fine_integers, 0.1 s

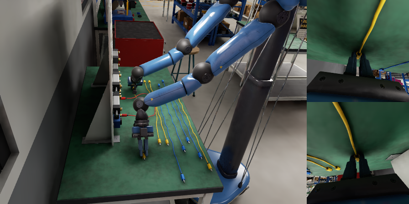R 598 -269 18, 4 -64 -77, 100 7 0, 13. L 602 360 19, -2 64 -77, -100 -4 0, 13. Base. Camera 729 1107 783, -17 -83 -54, -99 15 7
59850,-26948,1833,17459,18725,-6363,1334,60239,35964,1906,-18574,17917,6665,1334,0,0,0

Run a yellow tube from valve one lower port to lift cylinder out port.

59784,-26903,1894,17458,18724,-6362,34,60231,35959,1911,-18572,17922,6671,34,15,2,0
